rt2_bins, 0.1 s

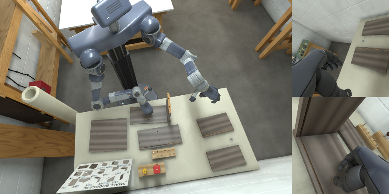R 382 -37 827, 0 1 -100, 100 6 0, 6, tips 14 32 124, 16 62 126, 7 43 74, -10 40 66, -21 39 59. L 613 268 1118, -9 16 -98, -87 -49 0, 62, tips 15 -8 124, 21 -85 126, 4 -85 125, -12 -86 121, -27 -88 109. Base. Camera 745 -202 2031, -37 16 -91, 55 83 -8

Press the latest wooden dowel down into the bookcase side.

0 128 128 127 128 128 128 238 128 128 128 128 128 128 128 128 128 128 128 128 128 128 128 128 128 128 128 128 128 89 128 128 128 128 128 128 128 128 128 128 128 128 128 128 128 128 128 128
